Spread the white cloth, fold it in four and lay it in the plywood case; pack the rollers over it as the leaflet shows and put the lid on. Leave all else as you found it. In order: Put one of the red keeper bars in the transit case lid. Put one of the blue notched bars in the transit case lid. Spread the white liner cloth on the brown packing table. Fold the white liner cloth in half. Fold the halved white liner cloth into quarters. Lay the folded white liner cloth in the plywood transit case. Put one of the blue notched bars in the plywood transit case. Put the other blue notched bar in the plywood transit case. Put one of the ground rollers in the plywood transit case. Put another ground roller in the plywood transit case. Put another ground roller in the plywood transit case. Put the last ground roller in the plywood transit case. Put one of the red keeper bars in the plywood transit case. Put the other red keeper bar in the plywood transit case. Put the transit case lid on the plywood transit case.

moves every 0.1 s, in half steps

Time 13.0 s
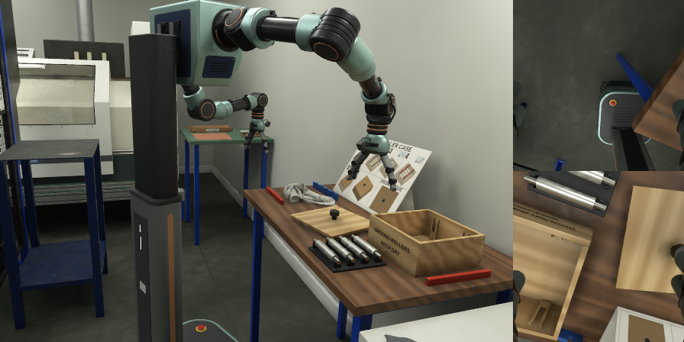C514 R591580546500600500435500576126t500425646i512574647m488574647e544478498 L502591723500600500565500424126t500575645i512426647m488426647e442540672

R496496500 L497498499
B501503499
B504512497
B509525493
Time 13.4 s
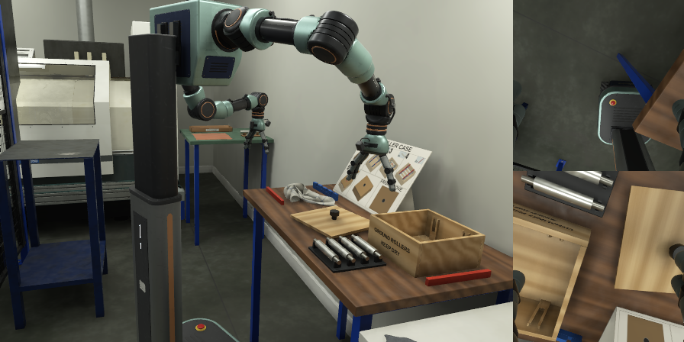C514 R590580546499600500435499576126t500425646i512574647m488574647e542479499 L502591724500600500565501424126t500575645i512426647m488426647e441540673

B514538490
B518547487
B520554485
B522559484
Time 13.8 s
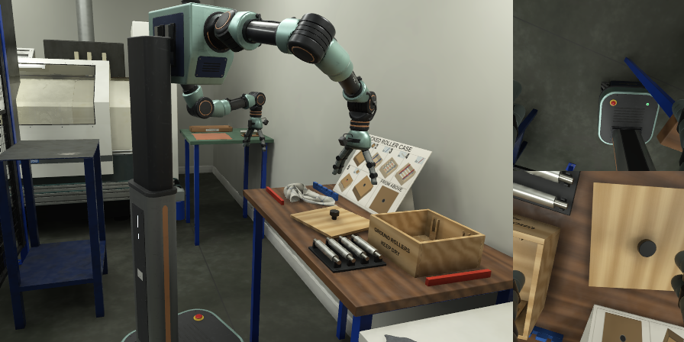C514 R580579563500600500438500579126t500425646i512574647m488574647e532479514 L500591744500600500561500421126t500575645i512426647m488426647e437540693

B522561483
B522559483
B521555484
B519550487
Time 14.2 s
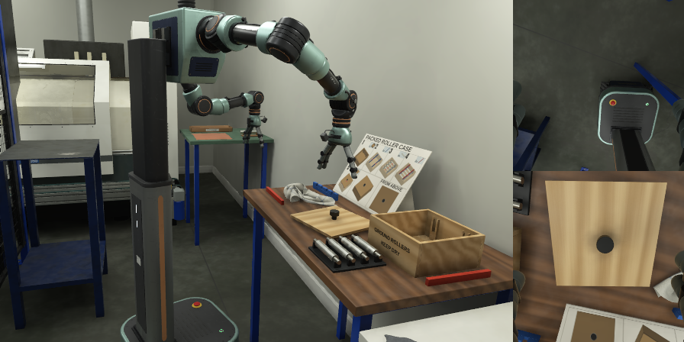C514 R570579581500600500443500582126t500425646i512574647m488574647e519479534 L498591765500600500557500418126t500575645i512426647m488426647e434540717

B514540489
L497498499 B510529492
B506516495
hold
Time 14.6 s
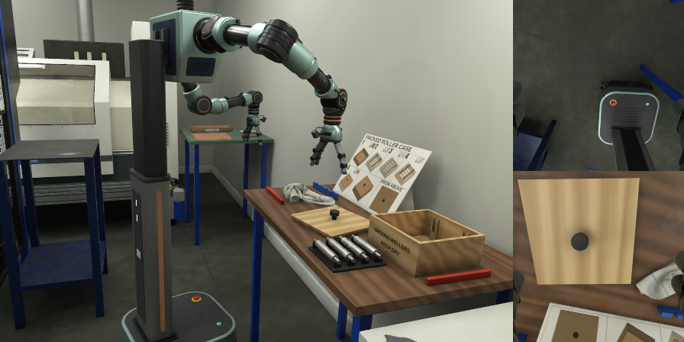C514 R565579590500600499444500583126t500425646i512574647m488574647e513479546 L497592776500600499556500417126t500575645i512426647m488426647e432541731

R499500485
hold
hold
hold
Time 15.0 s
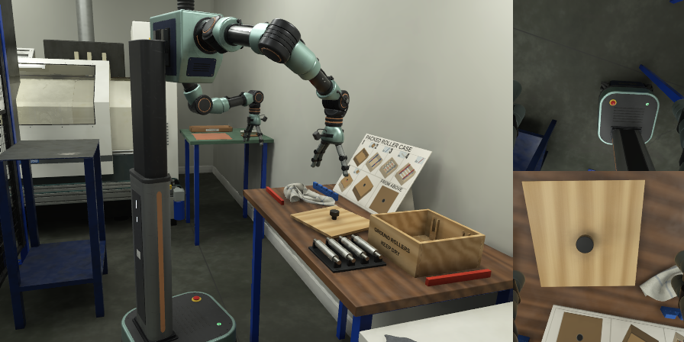C514 R566580587499600500444499583126t500425646i512574647m488574647e513478546 L498591774500600500556500417126t500575645i512426647m488426647e432540730

hold
hold
hold
hold
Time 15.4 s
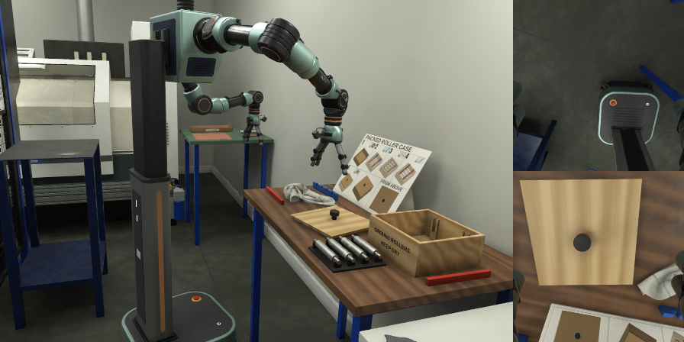C514 R566579589500600500444500583126t500425646i512574647m488574647e514478546 L498591775500600500556500417126t500575645i512426647m488426647e432540731

hold
R484504515500514500500t500502500i500498500m500498500
R473512536500528500500t500511500i500489500m500489500
R467518549499536498500t500512500i500488500m500488500
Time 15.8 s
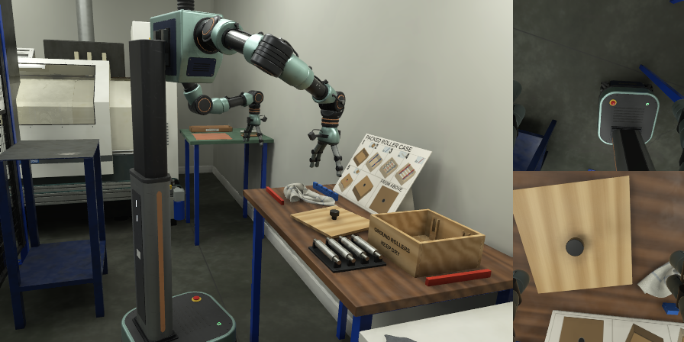C514 R563582593499600500456499590117t500432646i512566647m488566647e509489545 L498591775500600500556500417126t500575645i512426647m488426647e432540731

R460526560499548498500t500510499i500489499m500489499
R452534576500560500500t500507499i500490499m500490499
R447538586500566500500t500506500i500489500m500489500
R447538586499568498500t500506500i500488500m500488500
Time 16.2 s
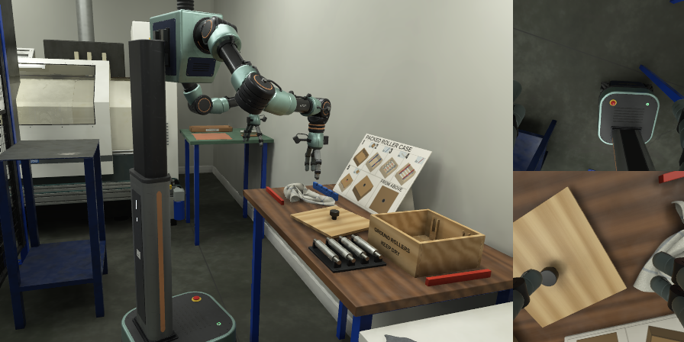C514 R553589609500600500497500600094t500442646i512553647m488553647e498516552 L498591775500600500556500417126t500575645i512426647m488426647e432540731

R447538586499568498500t500506500i500488500m500488500
R447538586500568500500t500508500i500488500m500488500
R448538584500566500500t500508500i500488500m500488500
R446540584500568500500t500509500i500488500m500488500
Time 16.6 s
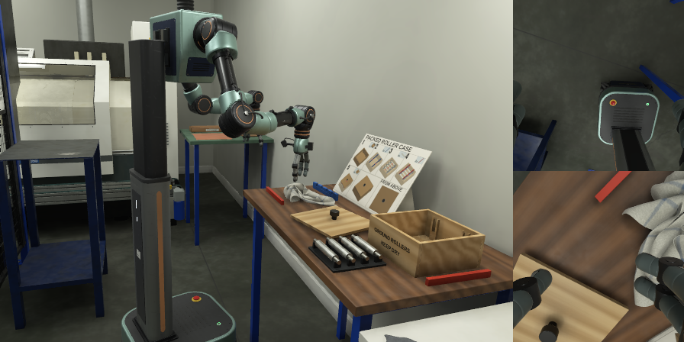C514 R544597625500600500540500592073t500450646i512540647m488540647e484539572 L498591775500600500556500417126t500575645i512426647m488426647e432540731

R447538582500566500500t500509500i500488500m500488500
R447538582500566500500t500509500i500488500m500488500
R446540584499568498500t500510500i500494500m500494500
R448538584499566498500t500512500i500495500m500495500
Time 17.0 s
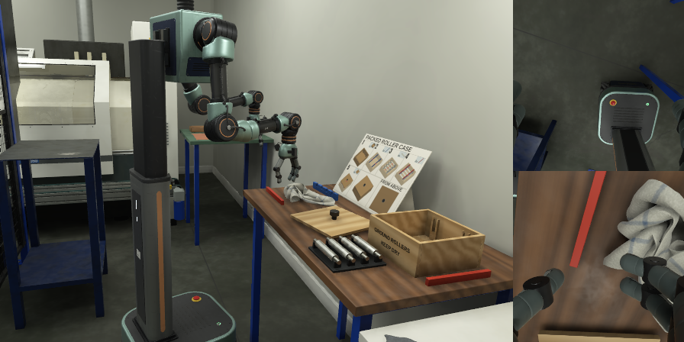C514 R532607645500600500583500556047t500463646i512526647m488526647e469549596 L498591775500600500556500417126t500575645i512426647m488426647e432540731

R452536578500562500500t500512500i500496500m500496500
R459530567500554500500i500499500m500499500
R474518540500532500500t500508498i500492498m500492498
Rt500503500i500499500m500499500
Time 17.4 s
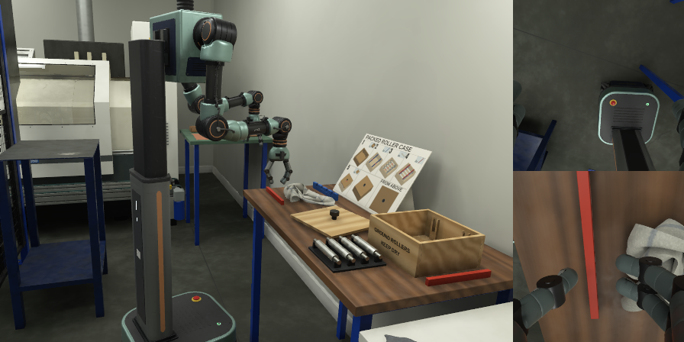C514 R525612656500600499596501528030t500474645i512521646m488521646e459550612 L498591775500600500556500417126t500575645i512426647m488426647e432540731

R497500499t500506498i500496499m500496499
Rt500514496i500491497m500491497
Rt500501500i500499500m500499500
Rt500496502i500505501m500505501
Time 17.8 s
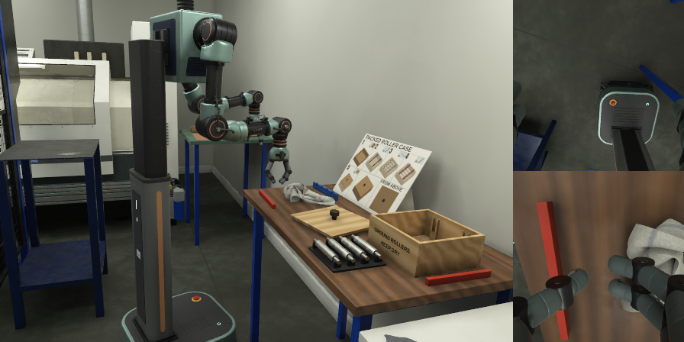C514 R525612656500600500596500528019t500481643i512517645m488517645e459550612 L498591775500600500556500417126t500575645i512426647m488426647e432540731

R497498497i500507502m500507502
R484500480499502498500
R466500461501504497500
R456500450502504499500
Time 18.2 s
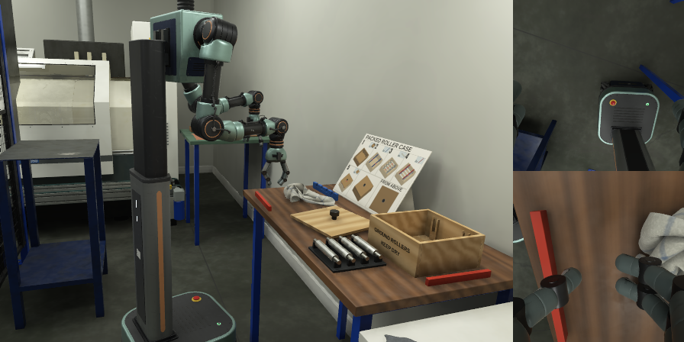C514 R521612651500600500596500526029t500476645i512523646m488523646e455550609 L498591775500600500556500417126t500575645i512426647m488426647e432540731

R456500452
R474500469
hold
hold
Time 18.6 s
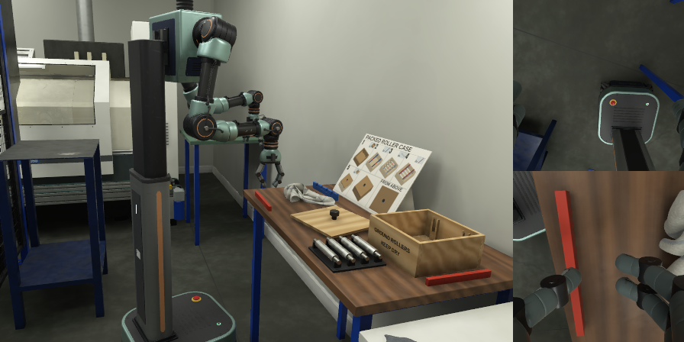C514 R516612646500600500597499526030t500476645i512523646m488523646e450549602 L498591775500600500556500417126t500575645i512426647m488426647e432540731

hold
R487498482500502500500
R474498460
R466498449
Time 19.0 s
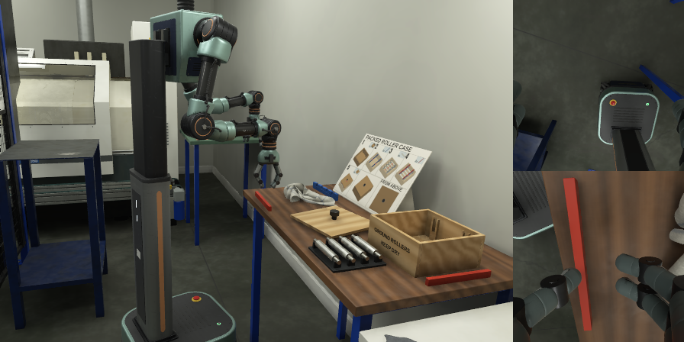C514 R513612641500600500597500525030t500476645i512523646m488523646e448548598 L498591775500600500556500417126t500575645i512426647m488426647e432540731

R467498452500502500500
R480498469
R493498488498500501500
R500498500
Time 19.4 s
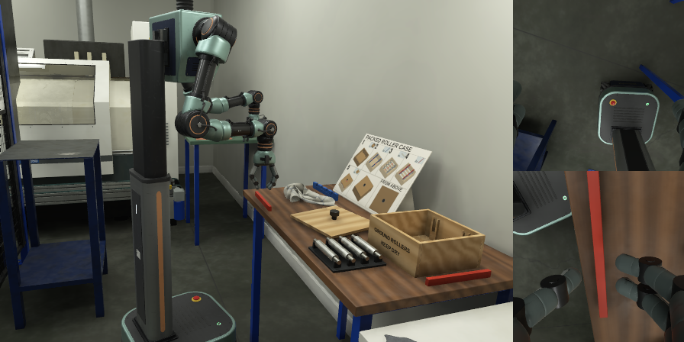C514 R510612636500600500597500524030t500476645i512523646m488523646e445545590 L498591775500600500556500417126t500575645i512426647m488426647e432540731

hold
R498504501
R497532499
R497560499502500499500
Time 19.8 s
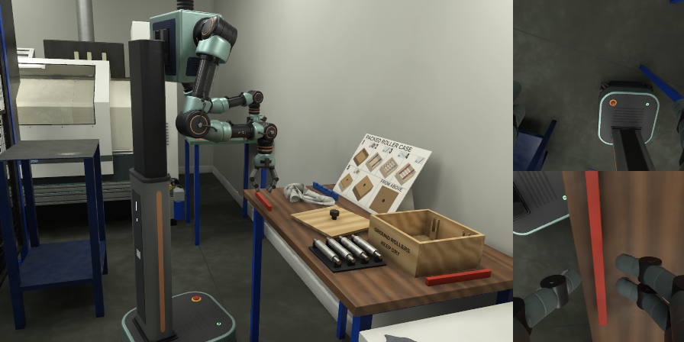C514 R510617636500600499597500524030t500476645i512523646m488523646e445546591 L498591775500600500556500417126t500575645i512426647m488426647e432540731

R499568498
R499562498
R500536500
R498510501
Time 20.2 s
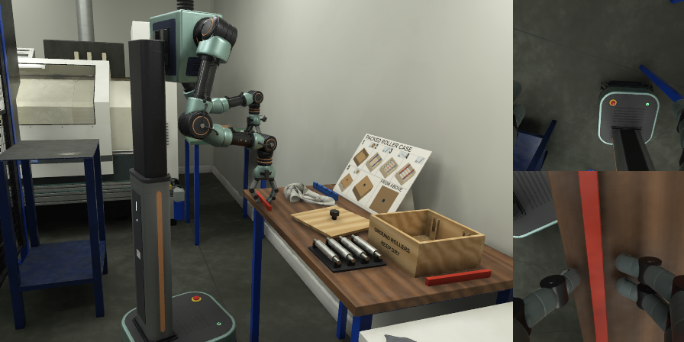C514 R510627636500600500597500524030t500476645i512523646m488523646e447546593 L498591775500600500556500417126t500575645i512426647m488426647e432540731

Rt500504500i500497500m500497500
Ri500496500m500496500
Rt500504500
Rt500505500i500496500m500496500
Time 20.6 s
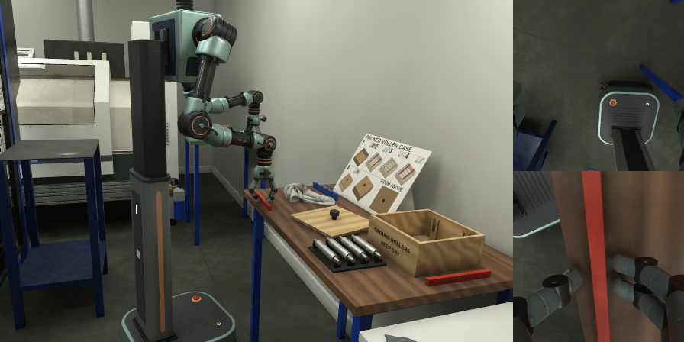C514 R510627636500600500597500525024t500478645i512519646m488519646e447546593 L498591775500600500556500417126t500575645i512426647m488426647e432540731

Ri500496500m500496500
Rt500505500i500496500m500496500
Rt500505500i500496500m500496500
Rt500505500i500496500m500496500
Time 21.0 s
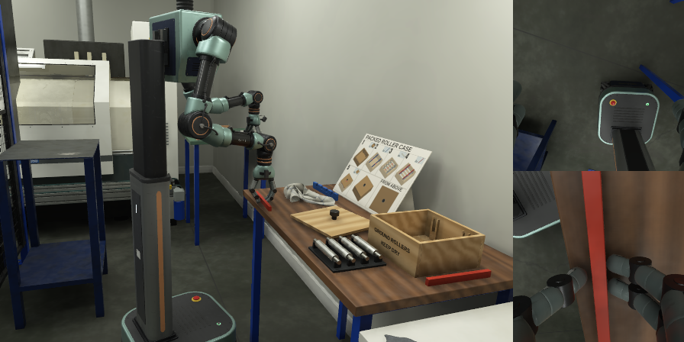C514 R510627636500600500597500524016t500482646i512514646m488515646e447547593 L498591775500600500556500417126t500575645i512426647m488426647e432540731

Rt500505500i500496501m500496501
Rt500506499i500496500m500496500
Rt500506500i500495500m500495500
Rt500501500i500497500m500497500
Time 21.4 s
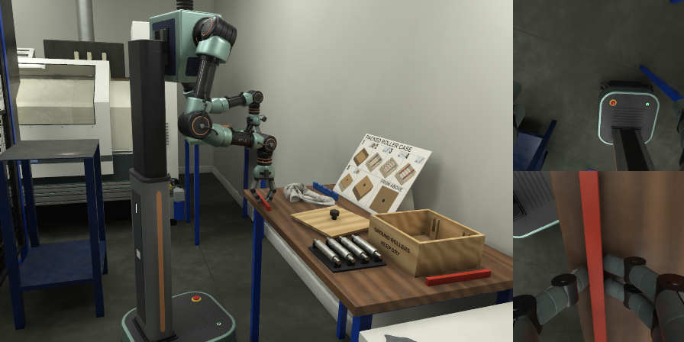C514 R510627636500600500597500524010t500485646i512511647m488511647e447547593 L498591775500600500556500417126t500575645i512426647m488426647e432540731

Rt500512495i500491496m500491496
Rt500524487i500482491m500482491
Rt500533480i500476487m500476487
Rt500531481
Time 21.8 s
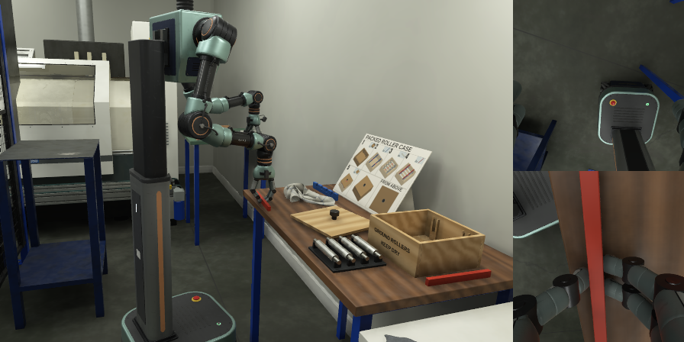C514 R510627636500600500597500524006t500487645i512509646m488509646e447547593 L498591775500600500556500417126t500575645i512426647m488426647e432540731

hold
hold
R501466497500498500500
R507436489
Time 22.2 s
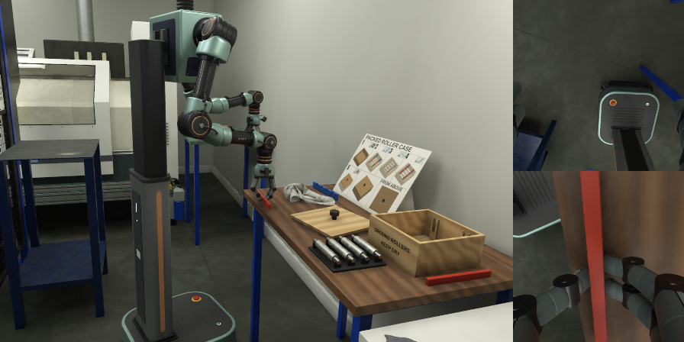C514 R510623636500600500597500525005t500487644i512509646m488510646e446546593 L498591775500600500556500417126t500575645i512426647m488426647e432540731

R529426459497496499500
R554436426495492498500
R571448405494490500500
R577460398496490500500
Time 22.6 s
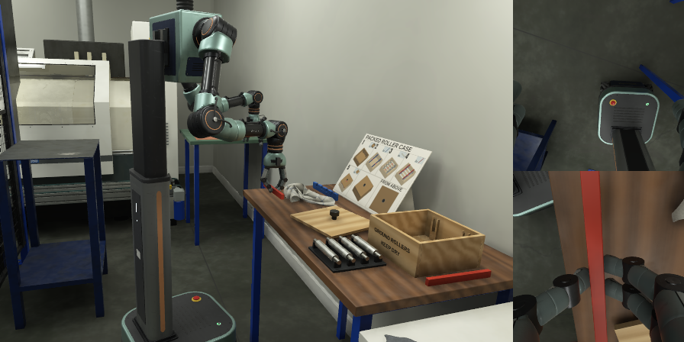C514 R522611620501600497595500531005t500487644i512509646m488510646e459542575 L498591775500600500556500417126t500575645i512426647m488426647e432540731

R584472398498488501500
R582482401501486502500
R584488400503486501500
R584490400503484501500
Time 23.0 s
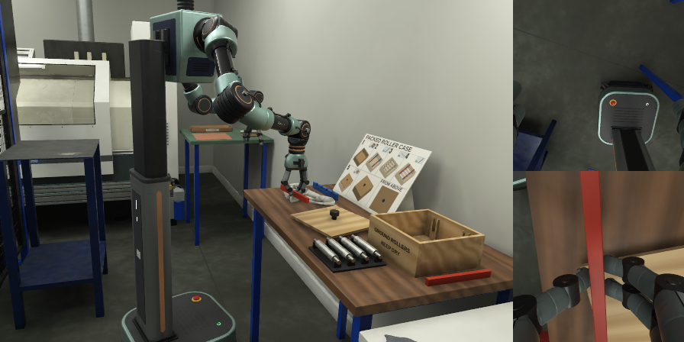C514 R540608599500600497592501540005t500487644i512509646m488510646e482524552 L498591775500600500556500417126t500575645i512426647m488426647e432540731

R584494400504484500500
R583498403504484500500
R572502413502486499500
R561502428502488499500
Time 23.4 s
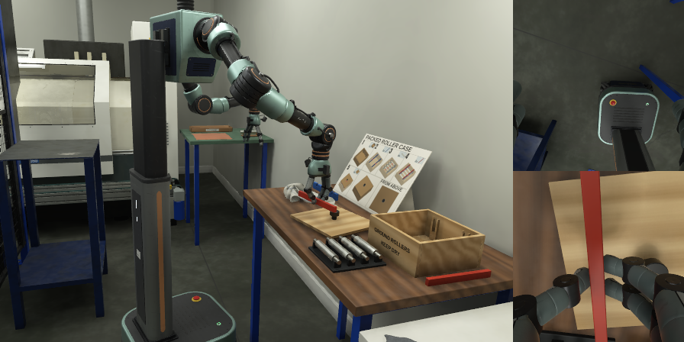C514 R556608581500600500587501549005t500487644i512509646m488510646e494512547 L498591775500600500556500417126t500575645i512426647m488426647e432540731

R531502463
R508498488
R496498500
hold
